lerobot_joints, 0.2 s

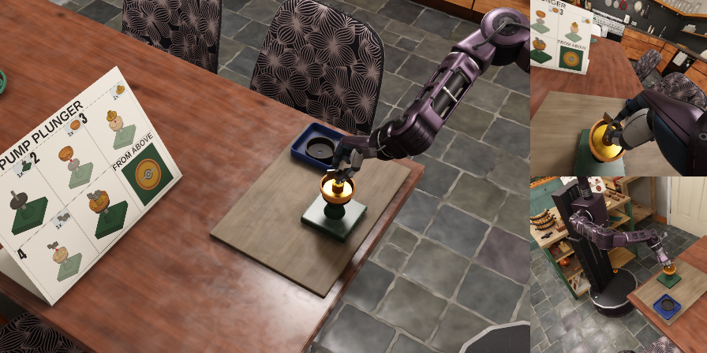R joints 98 26 -115 92 52 -71 135, 619 -97 909, 28 24 -93, 66 -75 0, 8, tips 14 25 104, 13 53 105, 6 38 53, -9 35 47, -18 35 43. Torso joints 624. Base. Camera 587 809 1892, 14 -65 -75, -98 -21 1
{"j1.pos": 98.1, "j2.pos": 26.4, "j3.pos": -115.2, "j4.pos": 91.6, "j5.pos": 52.1, "j6.pos": -70.9, "j7.pos": 134.9, "grip.pos": 10, "thumb_x.pos": 13.7, "thumb_y.pos": 25.1, "thumb_z.pos": 104.4, "index_x.pos": 12.7, "index_y.pos": 53.1, "index_z.pos": 105.3, "middle_x.pos": 5.5, "middle_y.pos": 37.7, "middle_z.pos": 52.6, "ring_x.pos": -8.9, "ring_y.pos": 35.4, "ring_z.pos": 47.1, "little_x.pos": -18.4, "little_y.pos": 35.4, "little_z.pos": 43.0, "t1.pos": 623.7, "forward.pos": 0.0, "left.pos": 0.0, "turn_left.pos": 0.0}

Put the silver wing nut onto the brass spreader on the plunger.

{"j1.pos": 98.1, "j2.pos": 26.5, "j3.pos": -115.2, "j4.pos": 91.8, "j5.pos": 52.0, "j6.pos": -70.9, "j7.pos": 135.1, "grip.pos": 0, "thumb_x.pos": 13.7, "thumb_y.pos": 35.5, "thumb_z.pos": 101.9, "index_x.pos": 14.0, "index_y.pos": 43.5, "index_z.pos": 102.4, "middle_x.pos": 5.5, "middle_y.pos": 37.8, "middle_z.pos": 52.6, "ring_x.pos": -9.1, "ring_y.pos": 35.5, "ring_z.pos": 46.8, "little_x.pos": -17.8, "little_y.pos": 34.7, "little_z.pos": 42.9, "t1.pos": 623.7, "forward.pos": 0.2, "left.pos": 0.0, "turn_left.pos": 0.0}
